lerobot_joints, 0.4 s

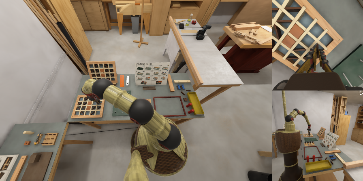R joints -46 52 27 59 -1 41 13, 534 516 922, 1 -1 -100, 57 -82 1, 7. Torso joints 416. Base. Camera 44 185 1890, 48 -11 -87, -22 -98 1
{"j1.pos": -46.0, "j2.pos": 52.4, "j3.pos": 27.1, "j4.pos": 58.5, "j5.pos": -1.3, "j6.pos": 41.4, "j7.pos": 12.5, "grip.pos": 5, "t1.pos": 416.3, "forward.pos": 0.0, "left.pos": 0.0, "turn_left.pos": 0.0}

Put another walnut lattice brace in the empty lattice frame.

{"j1.pos": -46.0, "j2.pos": 53.7, "j3.pos": 27.2, "j4.pos": 57.9, "j5.pos": -1.4, "j6.pos": 40.6, "j7.pos": 12.6, "grip.pos": 0, "t1.pos": 416.3, "forward.pos": 0.0, "left.pos": 0.2, "turn_left.pos": 0.0}
